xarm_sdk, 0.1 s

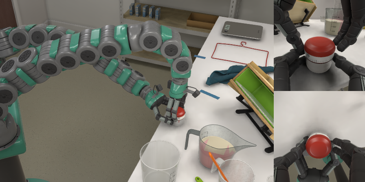R 742 -437 57, 0 0 -100, -77 -63 0, 64, tips 0 -41 145, 12 40 147, -12 39 147. L 740 -432 22, 44 -86 -27, -89 -46 0, 55, tips 0 36 145, 12 -36 147, -12 -36 146. Camera 231 -1385 956, 27 75 -60, 94 -35 -1
right.set_servo_cartesian([742.2, -437.1, 57.3, 180.0, 0.3, -50.7])
right.set_gripper_position(429)
right.move_thumb(0.0, -41.2, 145.3)
right.move_index(11.5, 39.6, 146.6)
right.move_middle(-11.5, 39.4, 146.6)
left.set_servo_cartesian([740.4, -431.6, 22.4, 179.8, -74.2, -62.6])
left.set_gripper_position(369)
left.move_thumb(0.0, 35.8, 144.7)
left.move_index(11.5, -35.8, 146.5)
left.move_middle(-11.5, -36.3, 146.3)

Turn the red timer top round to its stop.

right.set_servo_cartesian([742.4, -436.9, 58.3, 180.0, 0.3, -28.2])
right.set_gripper_position(385)
right.move_thumb(0.0, -36.2, 145.3)
right.move_index(11.5, 36.6, 146.6)
right.move_middle(-11.5, 36.4, 146.6)
left.set_servo_cartesian([740.4, -431.6, 23.1, 180.0, -74.2, -62.8])
left.set_gripper_position(268)
left.move_thumb(0.0, 1.4, 133.0)
left.move_index(11.5, -6.8, 138.6)
left.move_middle(-11.5, -7.4, 138.3)
